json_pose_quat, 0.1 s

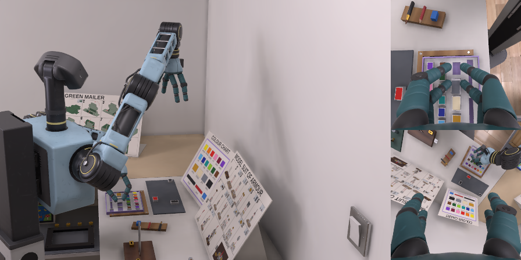R 472 -32 464, 0 0 -100, 0 100 0, 112, tips 19 -66 131, 19 66 131, -19 66 131, -19 -66 131. L 337 104 47, -17 -47 -86, -87 48 -9, 14, tips 19 15 131, 19 -15 131, -19 -16 131, -19 16 131. Base. Camera -627 -1516 931, 60 73 -31, 78 -63 2
{"right": {"position": [0.472, -0.032, 0.464], "rotation": [0.001, 0.000, -1.000, 0.001], "gripper": 0.112, "thumb": [0.019, -0.066, 0.131], "index": [0.019, 0.066, 0.131], "middle": [-0.019, 0.066, 0.131], "ring": [-0.019, -0.066, 0.131]}, "left": {"position": [0.337, 0.104, 0.047], "rotation": [0.200, 0.480, -0.837, 0.169], "gripper": 0.014, "thumb": [0.019, 0.015, 0.131], "index": [0.019, -0.015, 0.131], "middle": [-0.019, -0.016, 0.131], "ring": [-0.019, 0.016, 0.131]}, "base": [0.000, 0.000, 0.000]}

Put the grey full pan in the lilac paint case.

{"right": {"position": [0.473, -0.032, 0.463]}, "left": {"position": [0.337, 0.103, 0.039], "index": [0.019, -0.016, 0.131], "middle": [-0.019, -0.010, 0.130], "ring": [-0.019, 0.011, 0.130]}}
